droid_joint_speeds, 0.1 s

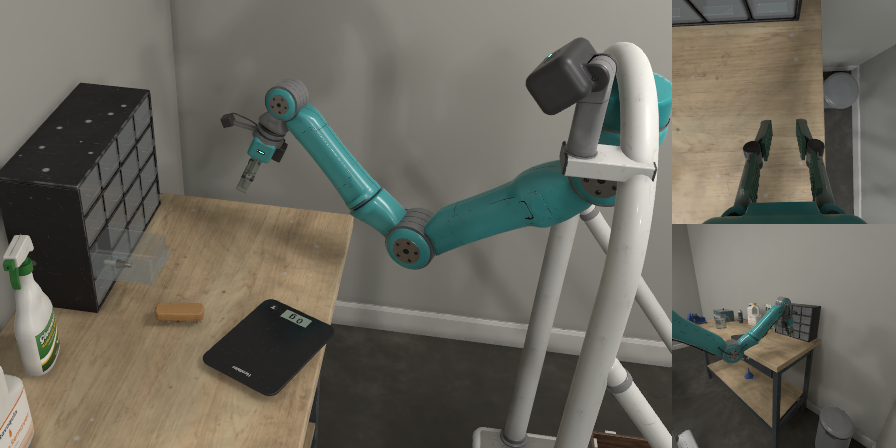R joints 18 45 89 7 -111 -14, 1015 -208 120, 39 -1 -92, -1 -100 1, 31. Camera 624 1346 1132, 10 -81 -58, -99 -15 4

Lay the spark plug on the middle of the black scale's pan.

[-0.33, 0.11, 0.00, -0.10, 0.02, 0.19, 0.68]
